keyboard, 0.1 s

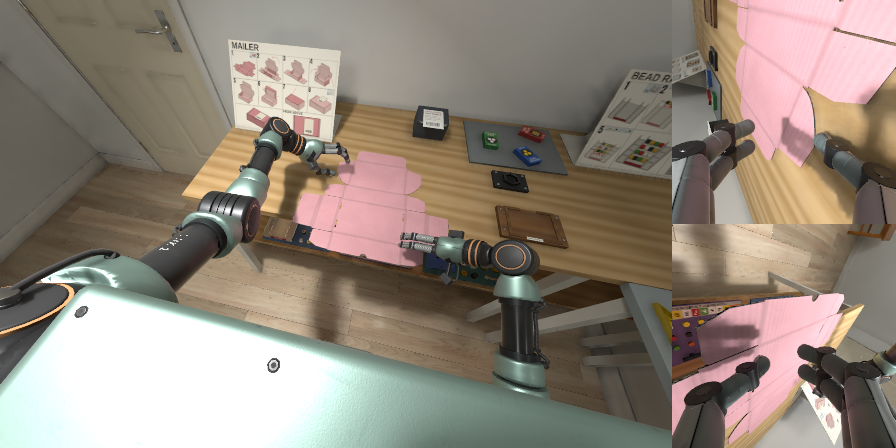R 199 565 298, -65 60 47, -72 -68 -12, 28, tips 0 -23 146, 12 22 147, -12 22 147. L 8 569 603, 78 62 12, -61 79 -10, 60, tips 0 39 146, 12 -38 147, -12 -38 147. Base. Head 13 57. Camera 619, 0 84 54, 100 0 0

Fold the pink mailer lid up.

R> a12 f2 s9 i2 q3 l2
